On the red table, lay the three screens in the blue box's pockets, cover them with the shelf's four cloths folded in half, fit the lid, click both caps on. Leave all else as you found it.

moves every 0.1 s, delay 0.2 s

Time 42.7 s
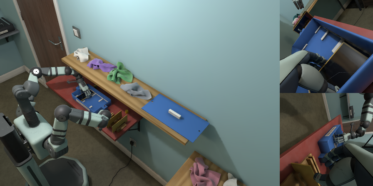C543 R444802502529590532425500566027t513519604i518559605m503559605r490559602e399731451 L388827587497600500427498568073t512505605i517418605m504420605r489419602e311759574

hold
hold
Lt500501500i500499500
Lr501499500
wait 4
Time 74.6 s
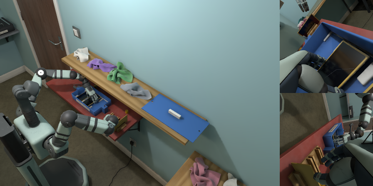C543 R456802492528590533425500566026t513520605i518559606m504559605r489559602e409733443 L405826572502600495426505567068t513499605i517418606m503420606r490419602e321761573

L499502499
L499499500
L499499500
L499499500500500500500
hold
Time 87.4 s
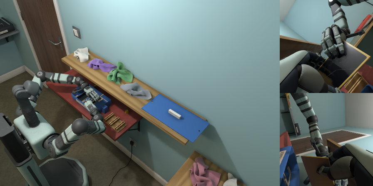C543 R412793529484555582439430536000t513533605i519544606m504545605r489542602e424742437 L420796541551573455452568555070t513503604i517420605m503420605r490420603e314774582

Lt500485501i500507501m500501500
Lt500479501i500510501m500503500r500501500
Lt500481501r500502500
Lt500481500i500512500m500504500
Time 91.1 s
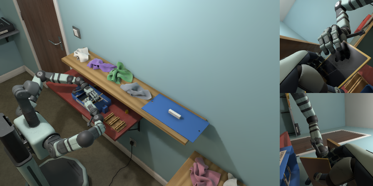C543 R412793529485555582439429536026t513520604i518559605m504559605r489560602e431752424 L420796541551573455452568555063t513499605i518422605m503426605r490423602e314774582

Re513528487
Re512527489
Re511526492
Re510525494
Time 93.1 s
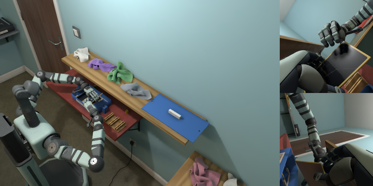C543 R413789524485555582439429536026t513520604i518559605m504559605r489560602e444788408 L420796541551573455452568555063t514499605i517421605m503426605r490423602e314774582

R504492484496505502500 L499502504502499502500t499483500i499514501r500503500
R504494485494507503500 L500503506502499504500
R505496487492509503500 L500504507502498504500
R506497489492510504500 L500505507503498505500
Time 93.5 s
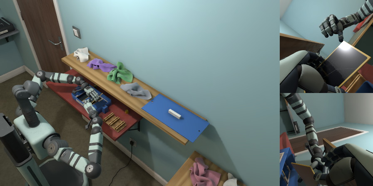C543 R416785516488559580443430543026t513520604i518559605m504559605r489560602e440792400 L420797542549576456449565556063t514499605i517421605m503426605r490424602e315773581

R505498489492510504500 L500504507503498505500
R505499488491509504500 L500505507502498505500
R505498489491509504500 L500504507502498504500
R505498489492510504500 L500504508503498504500
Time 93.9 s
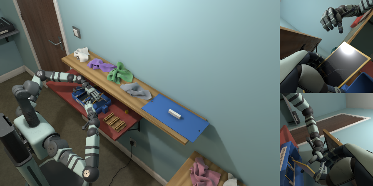C543 R419785510495568573455433559026t513520604i518559605m504559605r489560602e438793396 L420800545544581461443559557063t513499605i517421605m503426605r490424602e315771580

R505498489492511504500 L500505508503498505500
R506499489491510504500 L500506507503499505500
R506500490491510503500 L499505507503499505500
R507501491491510503500 L499505507503499504500
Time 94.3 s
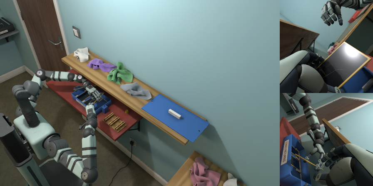C543 R422785505501576564470439573026t513520604i518559605m504559605r489560602e436793395 L421802549539585465437553557063t513499605i517421605m503426605r490424602e316769579

R507501492491510504500 L499506506504499504500
R508502492491510504500 L499506506504500504500
R509503492492510504500 L498506506504500504500
R509503492492510504500 L498507506504500504500
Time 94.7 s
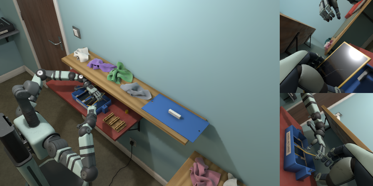C543 R426786501505585553485448584026t513520604i518559605m504559605r489560602e436790395 L421805552534589470433545559063t513499605i517421605m503426605r490424602e318767578

R509503492491510504500 L498506506504500504500t499483500i501513500r501504500
R509503493491510504500 L498507506504500504500
R509503493491510503500e504489509 L498507506503500504500
R509503493492509503500 L498506506503500504500
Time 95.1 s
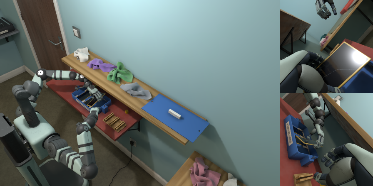C543 R431788497506591541501459591026t513520604i518559605m504559605r489560602e437786397 L420809555528593475430537561063t512499605i517422605m503426605r490424602e320765576

R508504494492509504500 L499505506504500504500
R506502494493508503500 L499504504503500503500t501485500i499511501
R504501495495506502500 L498504503502500502500
R503501497497504501500 L498503502502500501500t501486501r500503501
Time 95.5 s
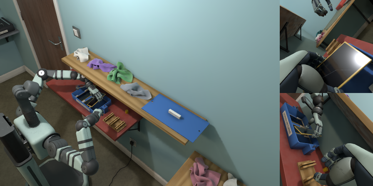C543 R435790494506596529516471594026t513520604i518559605m504559605r489560602e438781400 L420812558522595480428530563062t512499605i518422605m503426605r490424602e322764575

hold
R499500499499501500500
R499499500 Lt502483500r500502500
Li500512501r500501500
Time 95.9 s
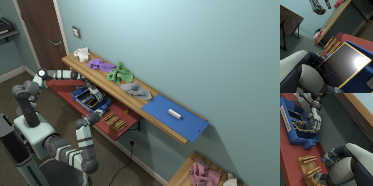C543 R437790493505597525522475594026t513520604i518559605m504559605r489560602e438779401 L419813559521596482428528564063t512500605i517422605m503426606r490425603e323763574

hold
hold
L499500500500500501500i500513500
hold
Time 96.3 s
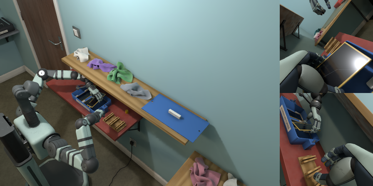C543 R437790493505597524522475594026t513520604i518559605m504559605r489560602e438779402 L419813559521596482428528564062t513499605i518421605m503426606r490424602e323763574

L499502500500500502500
L500503500501501503500
L501505499502502504500t500485500i499510501
L502507498502502506500t500487500
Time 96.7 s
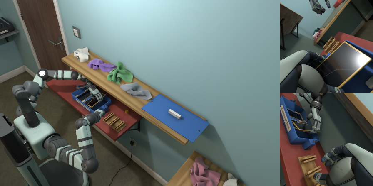C543 R437790493505597524522475594026t513520604i518559605m504559605r489560602e438779402 L419814559518597482427526564062t513499605i518422605m503426606r490424602e324763574

L502509498502502507500i499509501
L502509498503502507500t500488501i500511501
L502510498503501506500
L502510498503500505500t501489501m500499500
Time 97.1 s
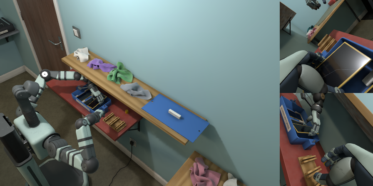C543 R437790493505597524522475594026t513520604i518559605m504559605r489560602e438779402 L421817558508598484428517567063t513499605i517421605m503426606r490424602e329763571

L502510497503500505500t501485500m500500499
L502510497503500505500t501483500i499512501m500501500
L502510497503499504500r499502500
L501509498502499502500i500513500
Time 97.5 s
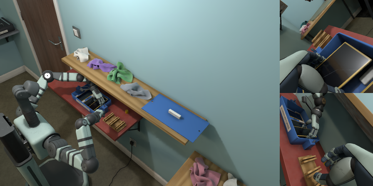C543 R437790493505597524522475594026t513520604i518559605m504559605r489560602e438779402 L422822557500599489427508568063t513499605i518422605m503426605r490424603e335763568

L500506499501500501500
L499504499r500502500
L499502499t501485500i500511501
Lt501487500i499509501m500499499
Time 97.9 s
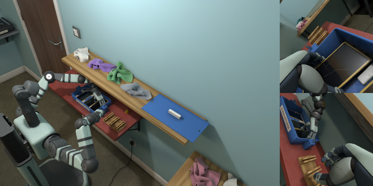C543 R436790493505597524522475594026t513520604i518559605m504559605r489560602e438779402 L422826557497600491426504567062t513499605i518422605m503427606r489425602e338763566

Lt501489501m500498500
Lt500490501i499509501
Lt500491501i500508501
Lt500488501i500511501
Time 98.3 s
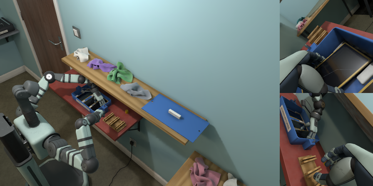C543 R437790493505597524522475594026t513520604i518559605m504559605r489560602e438779402 L422826557497600491426504567063t513499605i517421605m503427605r489425602e338763566

Lt501483500i500513500m500500499
L500500499
L500502499t501482499i500514500m500501499
Lt501483500i500513501r501502500
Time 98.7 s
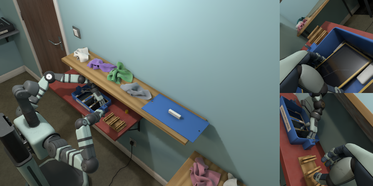C543 R437790493505597524522475594026t513520604i518559605m504559605r489560602e438779402 L422826557497600491426504567062t513499605i517422605m503427605r489425602e338763566

L500502498t501486500i500511501m500499500
L500502498t500490501i499508501m500497501
L499499499t500497500i499505500m500495500r499500500
Lt500499500i500504500m500495500
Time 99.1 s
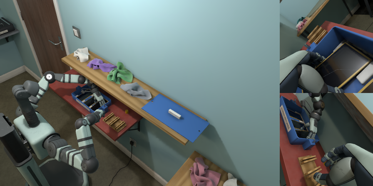C543 R436790493505597524522475594026t513520604i518559605m504559605r489560602e438779402 L422827557497600491426504567061t513499604i518422605m503428605r490425602e338764566

Lt500498500r500499500
Li500503501r500500499
hold
hold
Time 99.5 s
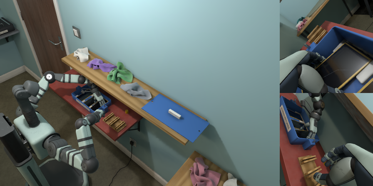C543 R437790493505597524522475594026t513520604i518559605m504559605r489560602e438779402 L422827557497600491426504567065t513501604i518422605m503425606r489425602e338764566

L500499498t501493501i500506501m500498500r500501501
Lt501486501i500510501m500500499r500502501
L500498498499500499500t501481500i500513500m500502499r500503500
L500497498498500497500t501480500
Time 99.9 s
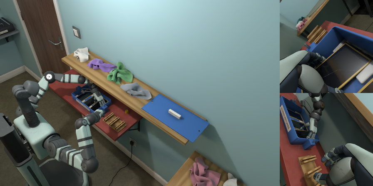C543 R436790493505597524522475594026t513520604i518559605m504559605r489560602e438779402 L422827557497600491426504567064t513501604i517422605m503425606r489425602e338764566

L500497499497501496500i500513500
L500497499497501496500t501484500i500510500r500502500
L500497499497500496500t500488500i500508500m500497500
L499497499497500497500t500491500i500507500m500496500
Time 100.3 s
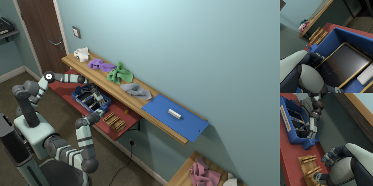C543 R437790493505597524522475594026t513520604i518559605m504559605r489560602e438779402 L423826557501599487427509567061t513499604i518423605m503428605r489427602e337765568

Lt500494501i500506501
Lt500499500i500503501m500496500r500501500
L499498500500500499500
Lt500495500i500504500
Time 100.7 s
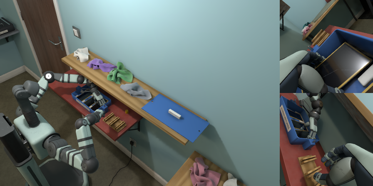C543 R437790493505597524522475594026t513520604i518559605m504559605r489560602e438779402 L423826556504599484427514567063t513500604i518422605m503427605r489427602e335766570

Lt500489501i500506500m500499500
Lt500485501i500509501m500502500
Lt500490501i500506501m500501500
Lt500498500i500502500
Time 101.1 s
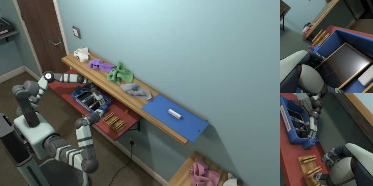C543 R437790493505597524522475594026t513520604i518559605m504559605r489560602e438779402 L423826557505599484427514567064t513500604i518423605m503425605r489427602e335766570

Lt500502500i500501500m500498500r500501500
Lt500502500i500499500r500499500
Lt500501500m500497500
Lt500501500i500499500m500497500r500498500
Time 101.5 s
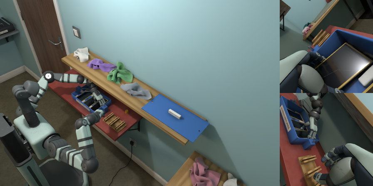C543 R437790493505597524522475594026t513520604i518559605m504559605r489560602e438779402 L423825556505599484427514567066t513502604i518422605m503426605r489427602e335766570

Lt500503500i500497500m500495500r500497500
Lt500506500i500494500m500489500r500492500
Lt500504500m500487499r500490500
Lt500501500m500488498r500492500
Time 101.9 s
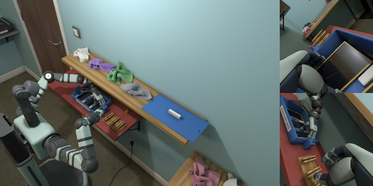C543 R437790493505597524522475594026t513520604i518559605m504559605r489560602e438779402 L423826557505599484427514567071t512505604i518419605m503423606r489424602e335766570

Lm500488498
L499499499t500499500i500501500
Lm500491498
hold
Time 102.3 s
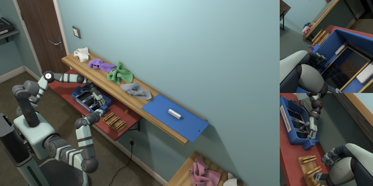C543 R436790493505597524522475594026t513520604i518559605m504559605r489560602e438779402 L423826557505599484427514567079t512507604i518414605m503416605r489415602e334766570

L499498499
hold
hold
Lm500494499
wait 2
Lm500495499
L499498499
L499495500
L498493500m500496499
R499499500500501500500 L496490501500500499500
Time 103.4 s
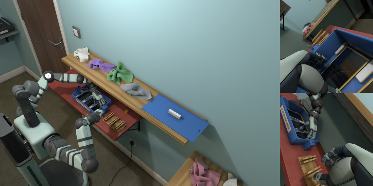C543 R437790493505597524522475594026t513520604i518559605m504559605r489560602e438779402 L422825557504599484427514567079t512506604i518415605m503413605r489415602e334766570

R500499500500503500500 L494487502499500497500m500498499
R500499500499505500500 L490484504498499494500m500501500
R501499501499507500500 L487482506497498492500m500504501
R502499502498510501500 L484482507495498491500m500504501
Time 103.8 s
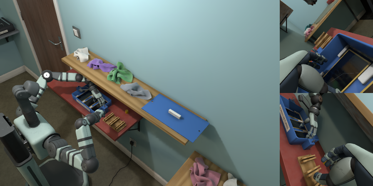C543 R437790493506597524525476594026t513520604i518559605m504559605r489560602e438778402 L421821558508598483427517566081t512506604i518415605m503410604r489415602e332764571

R503500502498511501500 L483483507494497491500
R503499502498510501500 L482486507492495493500
R503499501499509501500 L481488506491494496500m500501500
R503499501499509501500 L479490506489494500500
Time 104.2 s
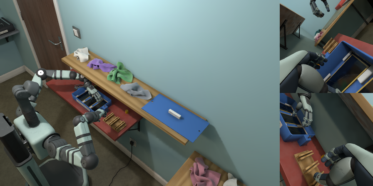C543 R439790494507598520538479590026t513520604i518559605m504559605r489560602e438774404 L415813560521595477427531561079t512506604i518415605m503414605r489415602e320764575

R503500501499508501500 L480491505488493502500
R503499502499508500500e496487505 L480492505488492503500
R503499502498507500500 L480492505488492504500
R502499501499507501500e494487504 L479493505487492504500
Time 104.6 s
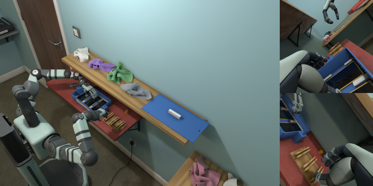C543 R440790494508598518550481584026t513520604i518559605m504559605r489560602e437770407 L407809562525590464422541547079t512506604i518415605m503415605r489415602e308767579

R503500501499507501500 L480493505488493504500
R503499501499507500500e494487505 L480493505488493504500
R503499502499507500500 L480494504488492504500
R502499501499507500500 L481496505488492505500
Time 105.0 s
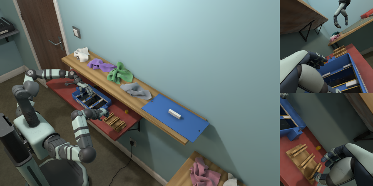C543 R442790495509599514559483579026t513520604i518559605m504559605r489560602e435765409 L398806564525583451415543530079t512506604i518415605m503415605r489415602e297771581

R503500501499507501500e495489505 L483497505489493506500
R504500501499506501500 L484498505489493506500
R503499501499506500500 L484499506489493507500
R502499502499506500500e495490507 L485500506489493507500
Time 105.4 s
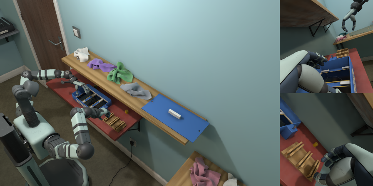C543 R444790496509599512567485573026t513520604i518559605m504559605r489560602e433760411 L390804566525575439409540512079t512506604i518415605m503415605r489415602e287774582

R503500502499506501500 L485500506489492507500
R503499501500506501500 L485500506489492508500
R503499501500506500500e495490506 L485500505489493507500
R504500501499506500500 L485500505489493507500
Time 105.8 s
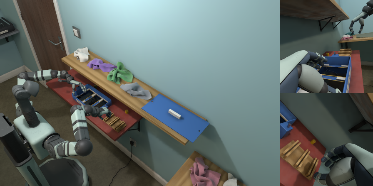C543 R445790497509599510574487566026t513520604i518559605m504559605r489560602e431756414 L384804569526567430405530494079t512506604i518415605m503415605r489415602e280778581

R503499501499506500500 L485501505490493507500
R503500501499506501500e495491508 L485501505490493508500
R503500501499506501500 L485500506489493508500
R503499501499505500500 L486500505490493507500
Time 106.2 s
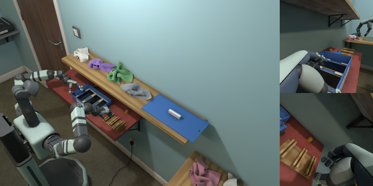C543 R447790498509599508579488560026t513520604i518559605m504559605r489560602e429752416 L378804571527557423404518480079t512506604i518415605m503415605r489415602e273781580

R503499501499505500500 L487500504491494506500
R502500501500504500500e494493505 L490500503493495505500
R501500500500503500500e493493502 L492500502495497503500
R501499499e494495501 L495499500497498502500
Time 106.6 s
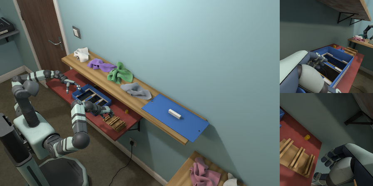C543 R448790499509599505584490553026t513520604i518559605m504559605r489560602e427749420 L372804573529548417405504468079t512506604i518415605m503415605r489415602e267784578

Re496496500 L498499500
hold
hold
hold
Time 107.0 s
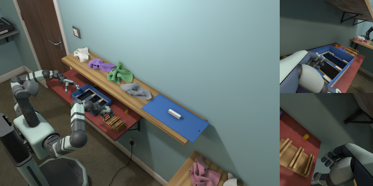C543 R449790499509599505585490552026t513520604i518559605m504559605r489560602e424746420 L370804574531545416406500466079t512506604i518415605m503415605r489415602e265785577

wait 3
L500499498
hold
R500500498
hold
hold
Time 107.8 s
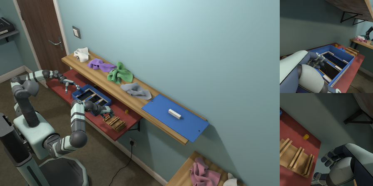C543 R449790499509599505585490552026t513520604i518559605m504559605r489560602e424746420 L370804573530546416406500466079t512506604i518415605m503415605r489415602e265785577

B499500500
B491504500
B477510500
R496497498500500500500 B464515500
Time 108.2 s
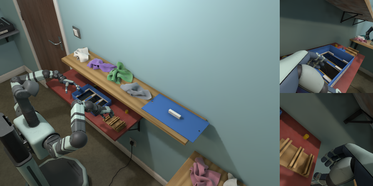C543 R449790499509599505585490552026t513520604i518559605m504559605r489560602e424746419 L370804573530546416406500466079t512506604i518415605m503415605r489415602e265785577

B457517500
B459516500
B470512500
R505504502 B485506500
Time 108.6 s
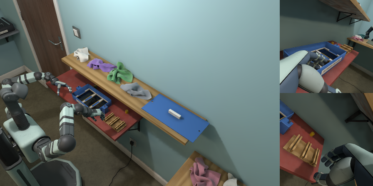C543 R432789491509599505585490552026t513520604i518559605m504559605r489560602e410746413 L354804566531546416406501466079t512506604i518415605m503415605r489415602e251785571

hold
hold
hold
hold
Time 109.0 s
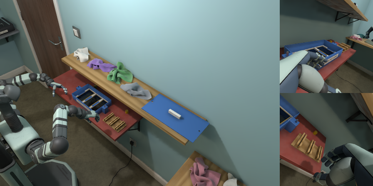C543 R427790489508600505585490552026t513520604i518559605m504559605r489560602e403746410 L349804564530546416406500466079t512506604i518415605m503415605r489415602e244785567

hold
hold
hold
hold
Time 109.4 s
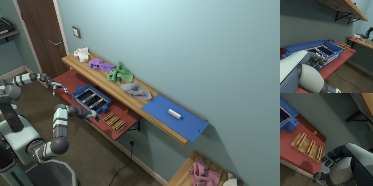C543 R427790489509600505585490552026t513520604i518559605m504559605r489560602e403746410 L349804564530546416406500466079t512506604i518415605m503415605r489415602e244785567

R499498499 L499497499
R499494499e500495501 L499494499e501495500
R499489499e501490501 L500490499e501489500
R500486499e501485500 L500486499e501485501
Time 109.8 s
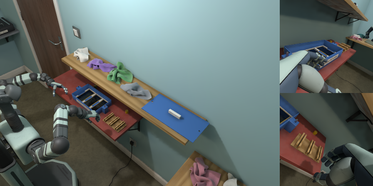C543 R427790489508600505585490552026t513520604i518559605m504559605r489560602e403746410 L349803564530546416406500466079t512506604i518415605m503415605r489415602e244785567

R500483498e501482500 L500482499e501482500
R500478498e500480500 L499478499e501479500
R500475499e499478501 L499475498e501478500
R499475499e499478502 L500474499e501478500
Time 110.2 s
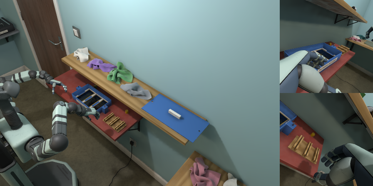C543 R427783489509600505585490552026t513520604i518559605m504559605r489560602e403740410 L349796564530546416406500466079t512506604i518415605m503415605r489415602e244779567

R499477499e500479501 L500477499e501478500
R500479499e500480501 L500479499e501479500
R500480499e500480501 L500480499e501480500
R500480499e500480501 L499479499e501481500
